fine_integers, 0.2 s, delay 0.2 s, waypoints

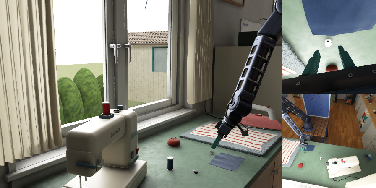R 655 37 53, 45 10 -88, -22 98 0, 47. Camera 134 1222 513, 63 -76 -17, -77 -64 0
65486,3715,5266,-2952,26425,725,4673

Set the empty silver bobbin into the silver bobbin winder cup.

66812,4007,2541,-2992,26395,762,3573
